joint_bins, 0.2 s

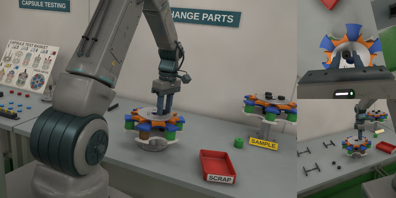R joints -6 28 0 101 0 51 109, 566 60 151, 0 1 -100, -97 23 0, 36. Torso joints 549. Base. Camera -242 -330 476, 83 47 -30, 52 -85 8

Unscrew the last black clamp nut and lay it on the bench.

111 129 105 127 141 130 208 84 128 128 128 128
